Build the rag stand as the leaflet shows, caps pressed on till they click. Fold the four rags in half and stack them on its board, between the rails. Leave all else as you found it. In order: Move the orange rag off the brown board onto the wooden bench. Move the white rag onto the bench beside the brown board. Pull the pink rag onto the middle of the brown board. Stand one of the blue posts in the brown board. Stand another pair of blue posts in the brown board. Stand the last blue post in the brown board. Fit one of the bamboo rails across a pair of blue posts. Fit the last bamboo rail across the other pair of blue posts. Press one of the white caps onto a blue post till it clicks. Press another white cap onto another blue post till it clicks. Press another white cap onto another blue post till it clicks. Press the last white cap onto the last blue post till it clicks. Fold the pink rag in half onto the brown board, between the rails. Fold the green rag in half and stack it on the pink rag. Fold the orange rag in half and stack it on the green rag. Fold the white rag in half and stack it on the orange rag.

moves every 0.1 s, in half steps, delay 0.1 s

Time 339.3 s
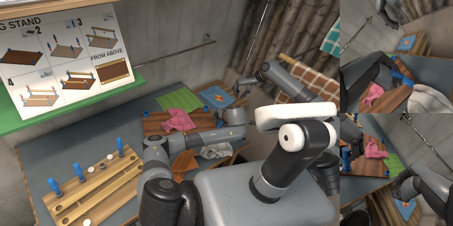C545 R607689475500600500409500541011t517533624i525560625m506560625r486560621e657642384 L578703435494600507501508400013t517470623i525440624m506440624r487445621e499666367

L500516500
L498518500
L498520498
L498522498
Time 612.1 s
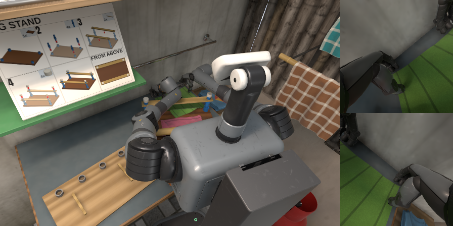C545 R542728534498600503440496580050t517514624i527580624m506580625r484580621e597670435 L501728506498600503553504415051t517487624i527420625m506420624r484420621e488666398

Rt500499500
hold
hold
hold
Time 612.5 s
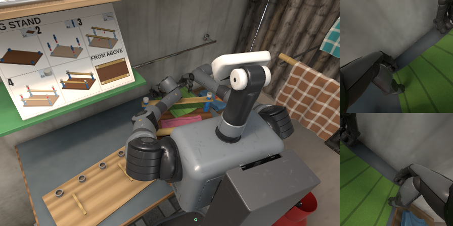C545 R542728534498600503440497580050t517513623i527580624m506580625r484580621e597670435 L501728506498600503553503415050t517487624i527420625m506420624r484420621e487666398

hold
L502502500
R500504500 L502504500
R500506500
R500508500 L500506500
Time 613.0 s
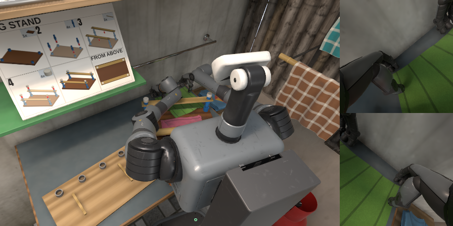C545 R542728534498600503440496580050t517513623i527580624m506580625r484580621e597670435 L501728506498600503553503415050t516486624i527420625m506420624r484420621e488666398

R500510500
Rt501500501
L500508502t501501500
hold
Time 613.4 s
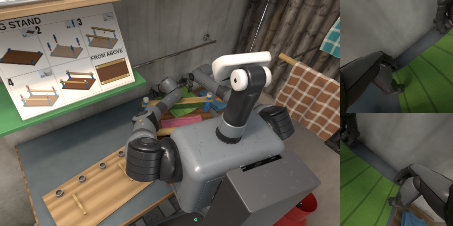C545 R542728534498600503440496580050t516514624i527580624m506580625r484580621e597670435 L501728506498600503553503415049t516486623i527420625m506420624r484420621e488666398

hold
Rt501499500
hold
Lt502501501
hold
Rt501505500i500495501m500495500r500495500 Lt501495500i500505500m500505500r500505500
Rt500505500
Ri500495500m500495500r500495500 Li500505500m500505500r500505500
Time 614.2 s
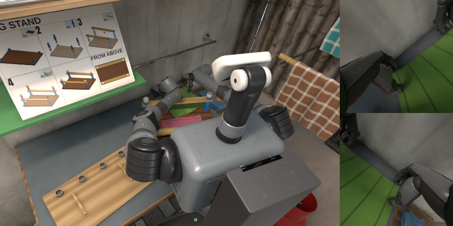C545 R542728534499600503440497580046t516514624i526577625m506577625r485578621e597670435 L501728506499600503552503415046t516485624i526423625m506422624r485422621e488666398

Rt500505500i499493500m500494500r500495500 Lt501495500i500505500m500505500r500505500
Ri499493500m500494500r500495500 Li500505500m500505500r500505500
Rt501505500i499494500m500494500r500495500 Li500505500m500505500r500505500
Rt501506500i499493500m500494500r500495500 Lt501494500i500505500m500505500r500505500
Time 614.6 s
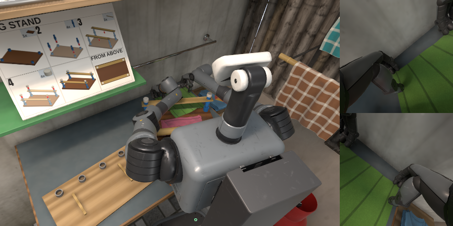C545 R543728534499600503440497580038t516516624i526569625m506570625r485571621e597670435 L501728506499600503552503415039t515484624i526429625m506429624r485429621e488666398

Rt501507500i499493500m500494500r500495500 Li500505500m500505500r500505500
Rt500503500i499493500m500494500r500495500 Lt502493500i500505500m500505500r500505500
Rt500502499i499493499m500494499r500495500 Lt502498500i500505500m500505500r500505500
Ri499493499m500494499r500495500 Li500505500m500505500r500505500
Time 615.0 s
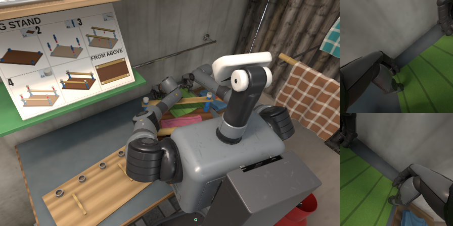C545 R543728534499600503440497580029t516516624i525561625m506563625r486565621e597670435 L501728506499600503552503415032t515483624i525435625m506435625r486435621e488666398

R500510504i499494500m500495500r500495500 Li500505500m500505500r500505500
Ri500495500m500496500r500495500 Li500505500m500505500r500505500
Ri499494500m500496500r500495500 Li500505500m500505500r500505500
Ri499494499m500495500r500495500 Li500505500m500505500r500505500
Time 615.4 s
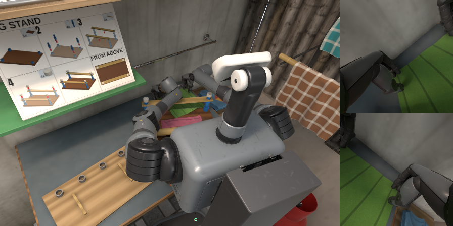C545 R543728534499600503440497580023t516515623i524554625m506557624r486559621e597670435 L501728506499600503552503415027t516484624i525441625m506441625r486441621e488666398

Ri500494499m500495500r500495500 Li499505500m500505500r500505500
R500510502m500495500r500495500 Li499506500m500505500r500505500
Rm500495500r500495500 Li499506500m500505500r500505500
Rt501511499i500498499m500499499r501494500 Li499506499m500505500r500505500
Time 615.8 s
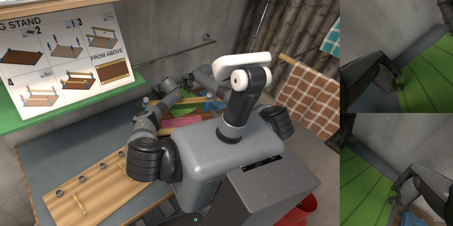C545 R542728534498600503440497580017t516515623i523546624m506550625r487553621e597670435 L501728506499600503552503415020t516484624i524447625m506447625r487447621e488666398

Rt502523497i499493497m500496498 Lt501489499m500501499r500505500
Rt503534492i499488494m500494496 Lt502476496i499509497m500504498
Rt503535489i499489494m500492496 Lt504465491i499514493m500507496
R498508504t500498501i501507503m500502502 L496510504t504466489i499515492m500509496
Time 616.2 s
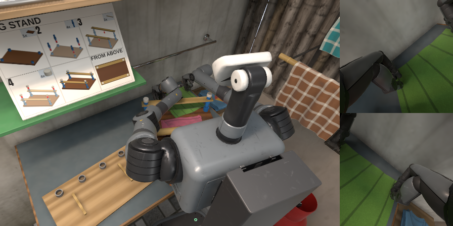C545 R543729534498600503440497580000t517532622i523541621m506545622r487548621e597670435 L501729506499600503552503415000t516471622i523456622m506452623r487453621e488666398

Rt501504500i500502501m500504503 Lt500503502i500495502m500498502
R500502500t502516496i500494497m500499500 L500502502500500500500t502498501i500499501m500498502
Rt504526490i499486493m500494496 Lt503486496i499507497m500502499
Rt504526490m500493497 Lt504474490i499516492m500507497
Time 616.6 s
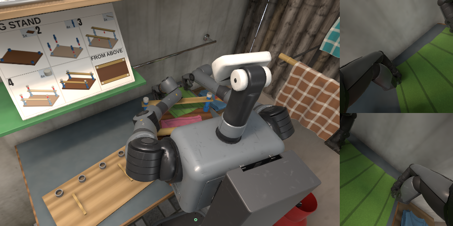C545 R543729534498600503440497580000t516535622i523544623m506545623r487547621e597671435 L501729506498600503553503415000t516465622i523454623m506454623r487453621e489666398

Rm500494497 Lt504474489
Lm500506497
Rt505524490 Lt505476490
Rt505523491m500495497 L498502500t504477491i499514493m500505497r500499500
Rt503512496i500498499m500505500r499509501 Lt503488496i500501500m500494501r499491501
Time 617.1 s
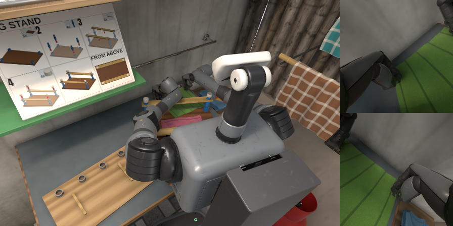C545 R543729534498600503440496580000t515538622i523545623m506545623r487547621e597671435 L501729506499600503552503415000t515462622i523454623m506456623r487453621e489666398

Rt502491501i502520503m500527505r498524502 Lt502510502i502481503m500476503r498478502
Rt501474502i503535501m500535502r497532501 Lt501526502i503468502m500469503r497471500
Rt501470502i503531501m500528501r498522499 Lt501528502i503468501m500471501
Rt500479500i502522498m500519498r499509498 Lt500523500i502476498m500480498r499490499
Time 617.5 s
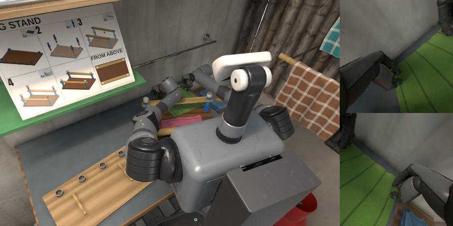C545 R543728534498600504440496580029t517525623i526569625m506571626r485574623e598671435 L501729506498600503552504415026t517474624i525433626m506432625r485428622e488666398

Rt500485499i501510499m500510498r499506499 Lt500518499i501486497m500483497r499492499
Rt500488500i500504500m500504500 Lt500516499i500495499m500494499
Rt500489500 L502504498t499515499i500500501m500500501
R504506498t501491500m500499501 L504502498
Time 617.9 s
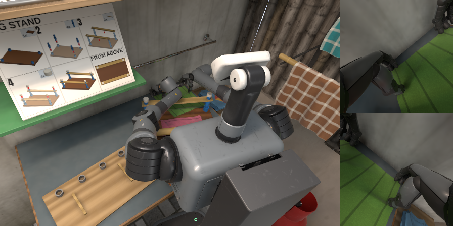C545 R542728534498600503440496580058t517510623i527584625m506584624r484583621e597670435 L501729506499600503553503415060t517491623i527415624m506415624r484417621e488666398

Ri500499500m500499500 Lt499508500
L502504500t500504500
Lt500501501
R500504498t499495500 L498502498t500500501
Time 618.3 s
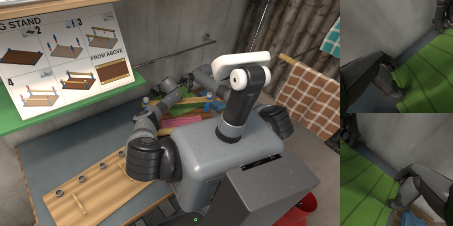C545 R542728534498600503440496580059t518508623i527583625m506583625r484583621e597670435 L501729506499600503553503415063t517496623i527417625m506416624r484417621e488666398

Lt500499501
Rt499497501 Lt500499500
Rt499498501 L500504500t500498500
R502506500t499499500 Lt500497500
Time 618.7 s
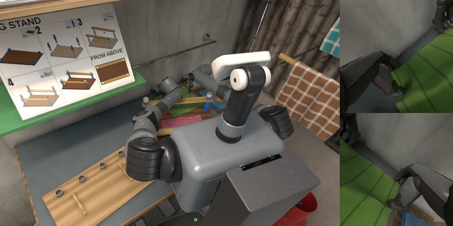C545 R542728534498600503440496580059t517507624i527583625m506583625r484583621e597670435 L501729506499600503553503415061t517494624i527417625m506417624r484417621e488666398

R502506500 Lt500496500
Rt499499500 Lt500496500
Rt499500500 Lt500495500
L498502502t500494500
R502504500t500501500
Lt500494500
Rt500501500
Rt499502500 Lt501494500
hold
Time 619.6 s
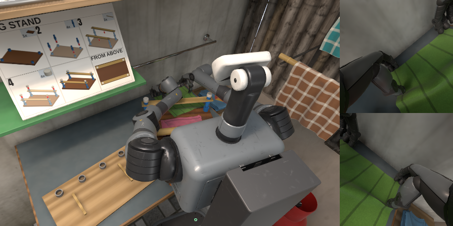C545 R542728534498600503440496580058t517509624i527583625m506583625r484583621e597670435 L501729506499600503553503415057t516490623i527417625m506417624r484417621e488666398

hold
Rt499502500 L500504502
Rt500503500
hold
Lt501497500
Rt499503500 Lt501498501
R500506502
R500508502498500498500t499504500 L498506502498500500500
R500508504496500498500 L498508502496500498500
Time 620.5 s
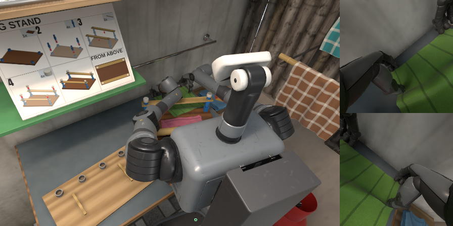C545 R543728534498600503440497580057t517509624i527583625m506583625r484583621e597670435 L501728506499600503553503415055t517488624i527417625m506417624r484417621e488666398

R498508504494500498500 L500510504494500496500t500499500
R498510504494500496500 Lt500499499
R500510504496500496500t500504500 L500508502496500498500t500499499
R500510502496500496500 L500508502494500496500t500499499
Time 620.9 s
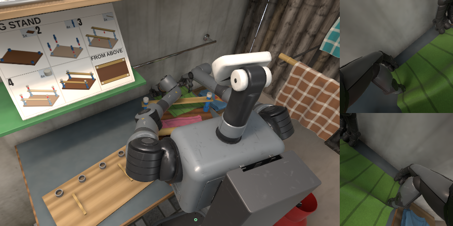C545 R542729534501600500441501580055t516511624i527582624m506583624r484583621e594668436 L501729506501600499553499415055t517489624i527417625m506417624r484417621e491664399

Rt501499500 Lt499501500m500500501
R500512502496500498500t501498500 Lt499502500
Rt500497500i500502501
Rt500498500m500502501 Lt500501500
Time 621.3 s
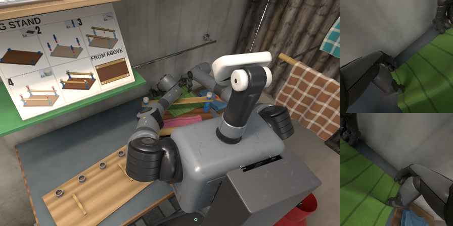C545 R542729535502600499440502580053t517512624i527582624m506582624r484583621e593667437 L501729506502600498553497415054t517488623i527417625m506417624r484417621e492663400

R502510500
Ri500503500m500502501 L502512502
Ri500503500
L502510500m500498502
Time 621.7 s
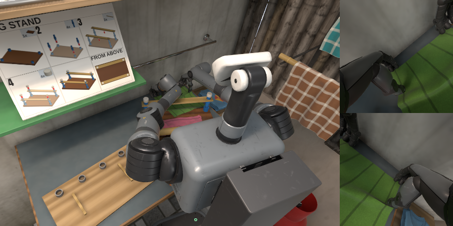C545 R542728534502600499440502580055t517511624i527582625m506583625r484583621e593667437 L501729507502600498553497415055t517489623i527418625m506418624r484417621e492663400

Ri500503500
hold
hold
R500512500498500500500i500504500 L502512500498500500500m500497501
R500514500500500502500 L502514498500500500500
